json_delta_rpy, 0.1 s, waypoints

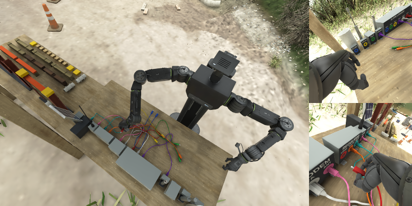R 581 -374 72, 29 17 -94, 9 -98 -15, 3, tips 16 28 89, 15 49 91, 5 38 53, -8 36 47, -18 35 43. L 388 350 174, -2 -26 -97, -100 9 0, 15, tips 14 -20 90, 14 -59 91, 5 -36 62, -8 -34 55, -18 -33 50. Base. Camera 845 -17 1182, -48 -23 -85, -56 82 9

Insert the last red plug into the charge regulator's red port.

{"right": {"position": {"x": 25.6, "y": -37.6, "z": -37.4}, "rotation": {"roll": 0.5, "pitch": 0.4, "yaw": -7.6}, "grip": 0.00, "thumb": {"thumb_x": 2.8, "thumb_y": 21.2, "thumb_z": -12.2}, "index": {"index_x": 4.5, "index_y": -20.5, "index_z": -14.9}, "middle": {"middle_x": 0.0, "middle_y": 0.0, "middle_z": -0.1}, "ring": {"ring_x": -0.1, "ring_y": 0.2, "ring_z": -0.3}, "little": {"little_x": 0.5, "little_y": -1.0, "little_z": 1.0}}, "left": {"position": {"x": 0.6, "y": 0.4, "z": -1.1}, "rotation": {"roll": 0.2, "pitch": 0.0, "yaw": 0.2}, "thumb": {"thumb_x": 0.1, "thumb_y": 0.4, "thumb_z": 0.0}, "middle": {"middle_x": 0.0, "middle_y": 0.1, "middle_z": 0.3}, "ring": {"ring_x": 0.0, "ring_y": 0.0, "ring_z": -0.7}, "little": {"little_x": 0.1, "little_y": 0.0, "little_z": 0.0}}, "base": {"forward": -0.6, "left": 0.0, "turn_left": 0.0}}
